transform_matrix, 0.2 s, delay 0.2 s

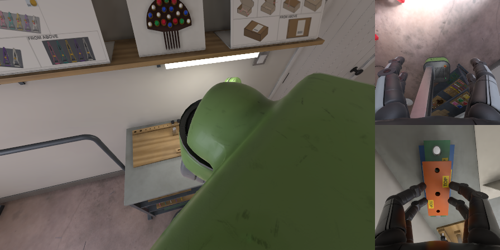R 174 -762 949, -1 0 -100, -40 92 1, 43, tips 18 -29 146, 18 30 146, -18 30 146, -18 -29 146. L 47 569 1060, 0 0 -100, 100 -9 0, 126, tips 18 74 147, 18 -74 147, -18 -74 147, -18 74 147. Base. Head -60 52. Camera 68 -68 1666, 31 -54 -79, -87 -50 0
right matrix: -0.916 -0.400 -0.009 0.174 -0.400 0.916 0.002 -0.762 0.008 0.005 -1.000 0.949; gripper: 0.043; thumb: 0.018 -0.029 0.146; index: 0.018 0.030 0.146; middle: -0.018 0.030 0.146; ring: -0.018 -0.029 0.146
left matrix: 0.091 0.996 -0.003 0.047 0.996 -0.091 -0.004 0.569 -0.004 -0.003 -1.000 1.060; gripper: 0.126; thumb: 0.018 0.074 0.147; index: 0.018 -0.074 0.147; middle: -0.018 -0.074 0.147; ring: -0.018 0.074 0.147
base: 0.000 0.000 0.000
head: -1.049 0.901

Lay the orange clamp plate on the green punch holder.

right matrix: -0.920 -0.392 0.002 0.174 -0.392 0.920 0.000 -0.761 -0.002 -0.001 -1.000 0.944; gripper: 0.028; thumb: 0.018 -0.002 0.136; index: 0.018 -0.010 0.129; middle: -0.018 -0.008 0.131; ring: -0.018 0.010 0.129
left matrix: 0.091 0.996 -0.004 0.047 0.996 -0.091 -0.005 0.570 -0.005 -0.004 -1.000 1.059
base: 0.000 0.000 -0.001
head: -1.051 0.901
